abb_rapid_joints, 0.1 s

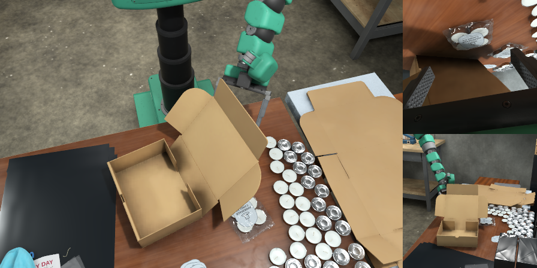R joints -16 17 -36 32 57 -1 54, 544 63 95, 56 -41 -72, 58 81 -1, 110. Torso joints 389. Camera 970 -144 736, -52 14 -84, 26 97 0
MoveAbsJ [-15.8,16.7,-35.7,31.5,57.5,-1.2,54.1], vmax, fine, tool0;
g_MoveTo 110.0;
Set_torso [389.3];

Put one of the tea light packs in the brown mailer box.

MoveAbsJ [-10.3,17.8,-37.1,30.2,77.4,-2.3,34.2], vmax, fine, tool0;
